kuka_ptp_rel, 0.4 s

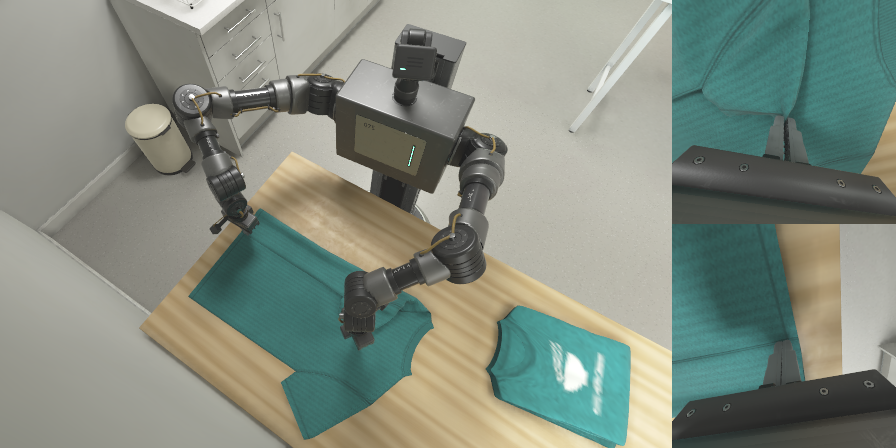R joints 109 45 -121 112 -69 6 -21, 482 -334 797, 0 0 -100, -8 -100 0, 0. L joints 107 8 -124 72 -65 26 116, 621 146 826, -1 0 -100, 62 79 -1, 4. Torso joints 600. Base. Camera 836 206 1937, -40 -22 -89, -46 89 -1

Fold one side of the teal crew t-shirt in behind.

R: GRIP(4.7)
L: PTP_REL {A1 -2.01, A2 -1.68, A3 0.00, A4 -2.11, A5 0.49, A6 -1.08, A7 0.89}
L: GRIP(5.7)
